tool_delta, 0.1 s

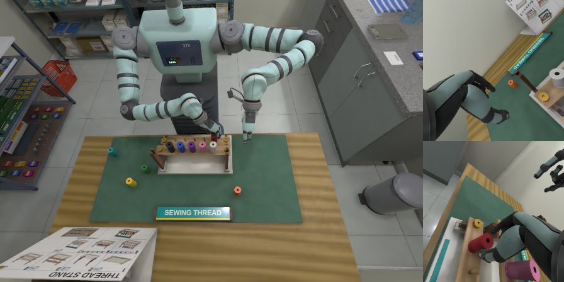R -30 774 452, 0 100 0, 86 0 -51, 26, tips 13 13 105, 12 66 106, 5 37 61. L 97 648 374, -1 100 0, 5 0 100, 30, tips 13 -10 104, 12 -69 105, 5 -36 62. Base. Camera 913, -5 88 48, 100 5 0

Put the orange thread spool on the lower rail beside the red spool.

R488487471500500506501t500499500i500500500m500500501 L502470521500500515503t500503500i500498500m500500500 B500500500
